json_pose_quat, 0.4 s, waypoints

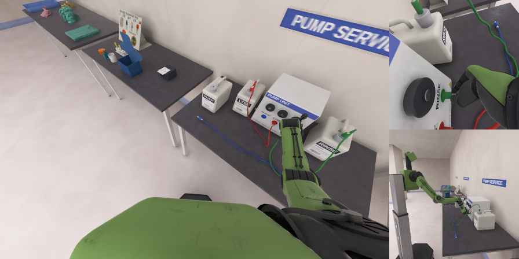R 567 -517 99, 74 -18 -65, -62 -56 -55, 0, tips 12 43 123, 15 62 126, 7 44 69, -10 41 61. Base. Head 4 58. Camera 115 6 778, 53 4 -85, 7 -100 0
{"arm": {"position": [0.567, -0.517, 0.099], "rotation": [0.121, -0.786, 0.455, -0.401], "gripper": 0.000, "thumb": [0.012, 0.043, 0.123], "index": [0.015, 0.062, 0.126], "middle": [0.007, 0.044, 0.069], "ring": [-0.010, 0.041, 0.061]}, "base": [0.000, 0.000, 0.000], "head": [0.070, 1.010]}

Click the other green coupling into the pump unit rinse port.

{"arm": {"position": [0.577, -0.522, 0.100], "rotation": [0.125, -0.784, 0.448, -0.410], "thumb": [0.016, 0.045, 0.122], "index": [0.017, 0.050, 0.123], "middle": [0.007, 0.044, 0.068]}}
